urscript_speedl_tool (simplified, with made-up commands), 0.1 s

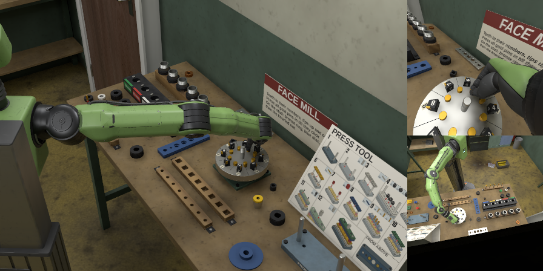R 154 1177 1421, -28 94 16, 48 -1 88, 0, tips 15 40 125, 17 51 126, 6 43 69, -10 41 61. Base. Camera 2063, 0 62 78, 100 1 0

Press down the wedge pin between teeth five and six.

speedl(in_tool([0.008, -0.003, 0.002, 0.00, 0.00, 0.00]), a=5)
rq_move(254)
set_thumb([0.000, 0.000, 0.000])
set_index([0.000, 0.000, 0.000])
set_middle([0.000, 0.000, 0.000])
set_ring([0.000, 0.000, 0.000])
set_base([0.000, 0.000, 0.00])
